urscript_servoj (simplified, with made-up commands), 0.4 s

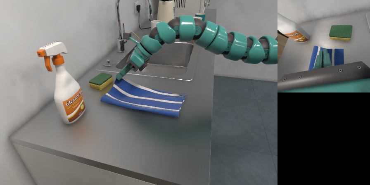R joints 0 26 -8 9 4 -23 1, 938 20 993, 67 29 -69, 27 -95 -14, 2. Torso joints 615. Camera 629 625 1350, 30 -78 -55, -94 -33 -5
servoj([-0.0006, 0.4557, -0.1311, 0.1637, 0.0758, -0.4080, 0.0229])
rq_move(249)
set_torso([0.615])

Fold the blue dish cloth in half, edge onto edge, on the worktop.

servoj([-0.0177, 0.4610, -0.1384, 0.1904, 0.0524, -0.4528, 0.0579])
rq_move(245)
